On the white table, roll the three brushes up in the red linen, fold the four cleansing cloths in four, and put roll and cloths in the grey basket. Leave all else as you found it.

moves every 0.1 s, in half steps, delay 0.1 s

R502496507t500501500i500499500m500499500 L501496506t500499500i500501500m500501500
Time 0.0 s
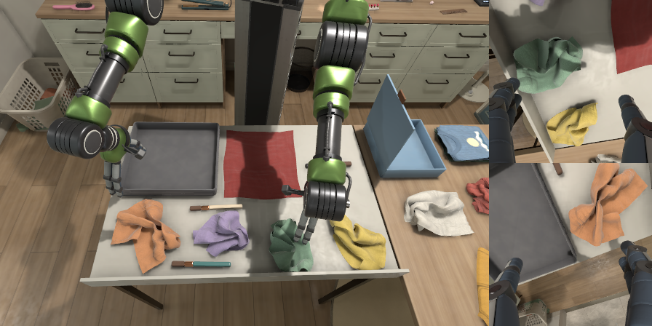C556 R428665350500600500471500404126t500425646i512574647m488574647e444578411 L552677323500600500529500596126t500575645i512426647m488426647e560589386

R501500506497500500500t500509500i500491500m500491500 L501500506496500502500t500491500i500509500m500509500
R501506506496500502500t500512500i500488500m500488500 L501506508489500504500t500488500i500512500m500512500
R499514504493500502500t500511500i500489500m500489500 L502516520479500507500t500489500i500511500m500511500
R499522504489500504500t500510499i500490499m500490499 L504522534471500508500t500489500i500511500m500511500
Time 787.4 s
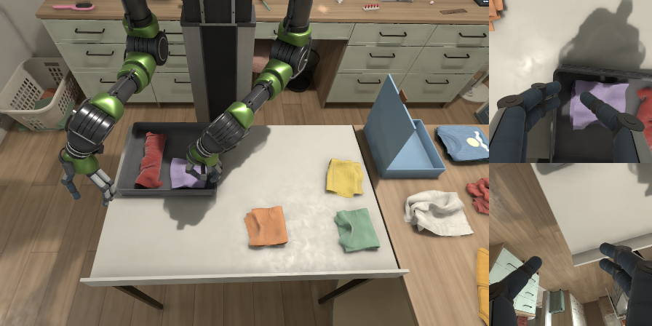C556 R403674332502591458598491484077t500452645i512546646m488546646e434628438 L483690359500600500400500497018t500517646i512482647m488482647e544628435

L631496461496500499500t500496500i500504500m500504500
L632496462t500495498i500504499m500504499
L632496462496500499500t500490496i500508497m500507497
L632496462496500499500t500499500i500501500m500501500
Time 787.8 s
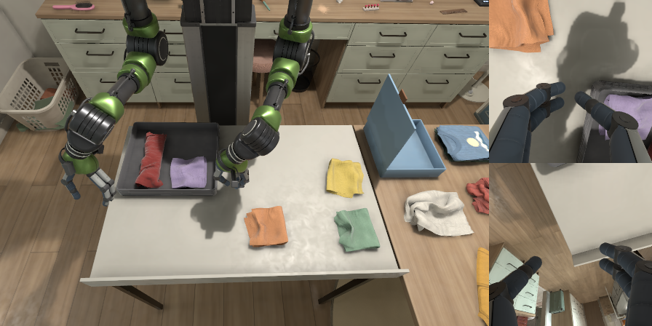C556 R403674332502591458598491484077t500452645i512546646m488546646e434628438 L505689352499600498400499497010t500513645i512486646m488486646e544628438

L632498462t500495499i500504499m500504499
L632498462497500498500t500504503i500499502m500499502
L632498459497500498500t500499500i500501500m500501500
L632500462t500504502i500499501m500499501
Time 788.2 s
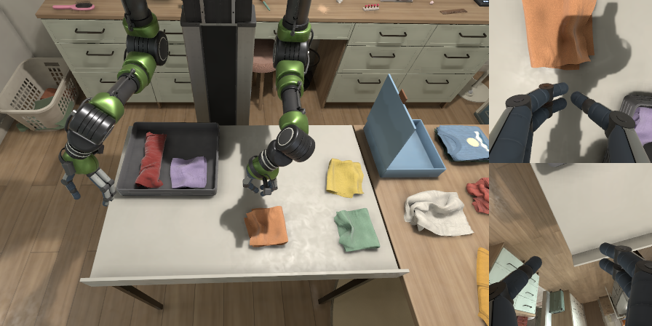C556 R403674332502591458598491484077t500452645i512546646m488546646e434628438 L523688346499600496400499497003t500509644i512489646m488489646e543628436

L632500462
L634502463t500503501
L634502463
L633506465
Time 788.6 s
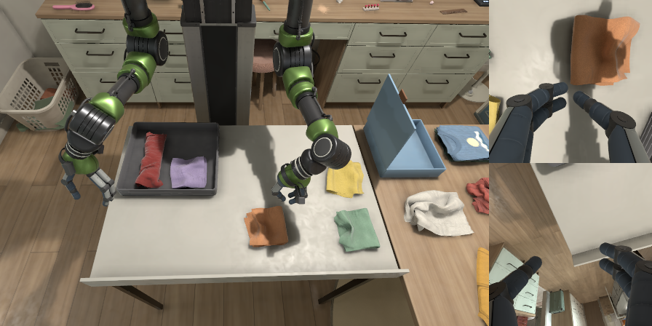C556 R403674332502591458598491484077t500452645i512546646m488546646e434628438 L545689340499600495400499497008t500513646i512488646m488488646e544628428

L633508465
L631512466
L631516466
L631518466
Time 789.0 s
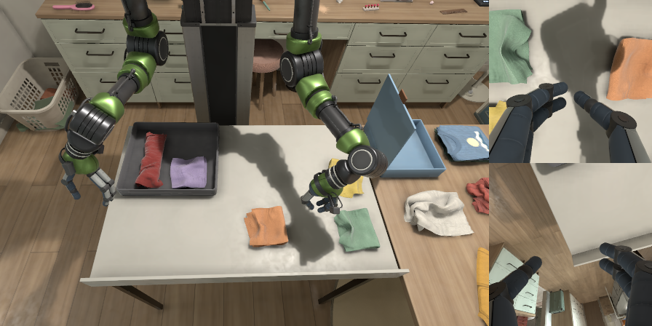C556 R403674332501591458598491484077t500452645i512546646m488546646e434628438 L569691333499600495400499497008t500513646i512488646m488488646e553626413

L632522469
L628526471
L617538475503500500500
L601546478504500501500
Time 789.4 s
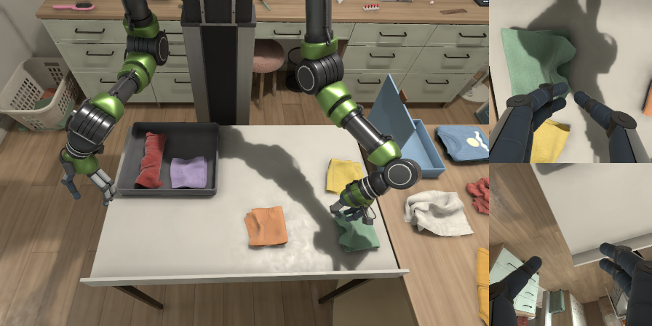C556 R403674332501591458598491484077t500452645i512546646m488546646e434628438 L588694328499600495400499497008t500513646i512488646m488488646e561622404

L576546484507500501500
L552538490507500501500
L525524497
hold
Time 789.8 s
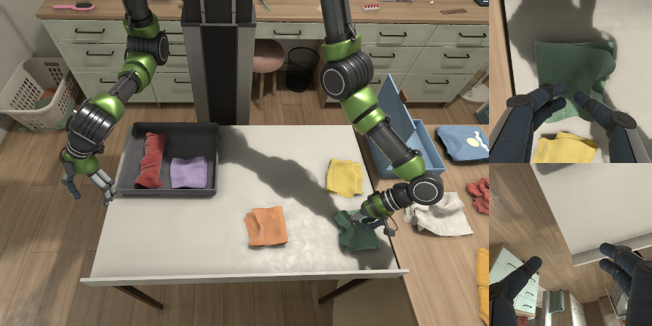C556 R403674332501591458598491484077t500452645i512546646m488546646e434628438 L603702325498600498400498497008t500513646i512488647m488488646e574612391

L500502503
L498498503500500500500
hold
L499498502
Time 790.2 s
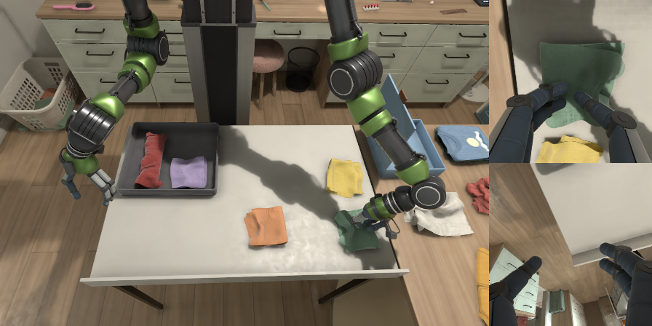C556 R403674332501591458598491484077t500452645i512546646m488546646e434628438 L604703325498600499400498497008t500513646i512488646m488488646e576610389

hold
hold
L498506503
L495512503
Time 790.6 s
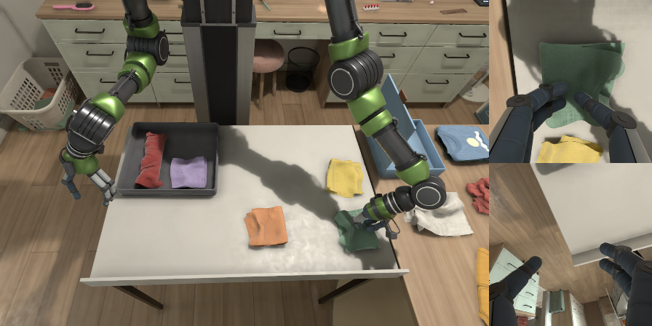C556 R403674332501591458598491484077t500452645i512546646m488546646e434628438 L604703325498600499400498497008t500513646i512488646m488488646e576610388

L495518503
L495520503501500498500
hold
hold
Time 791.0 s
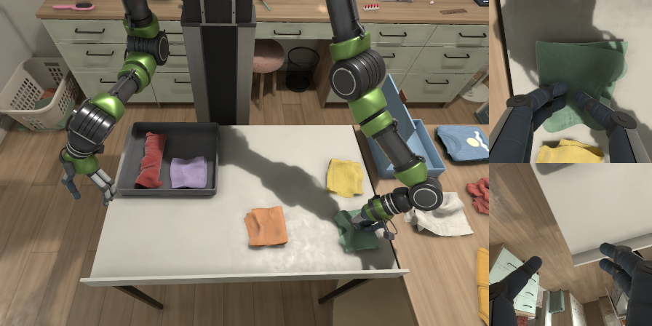C556 R403674332501591458598491484077t500452645i512546646m488546646e434628438 L603706325498600500400498497008t500513646i512488646m488488646e577608386

L499500502500500500500
hold
hold
hold
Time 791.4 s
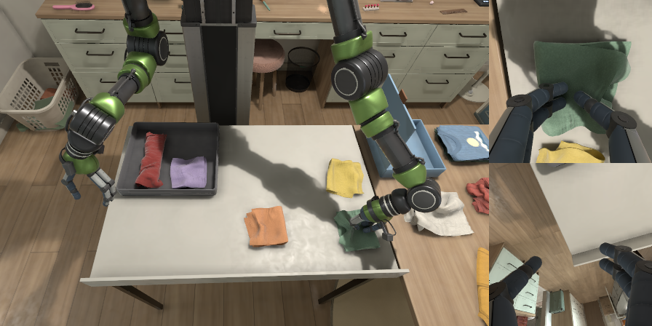C556 R403674332501591458598491484077t500452645i512546646m488546646e434628438 L603707325499600500400499497008t500513646i512488646m488488646e578608386

L498502503
L498508503
L498514503
L499516502
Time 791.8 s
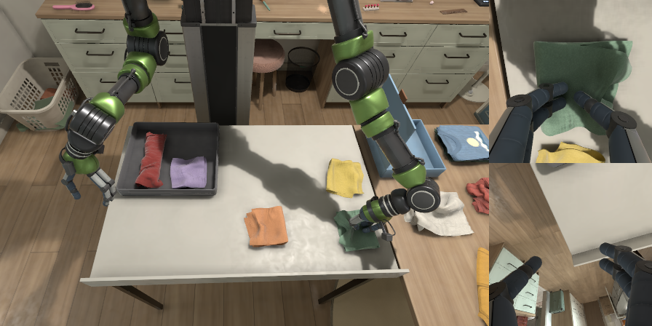C556 R403674332501591458598491484077t500452645i512546646m488546646e434628438 L603708325498600500400498497008t500513646i512488646m488488646e578607385

L499514502
L498512503499500502500
L498508503
L496504505
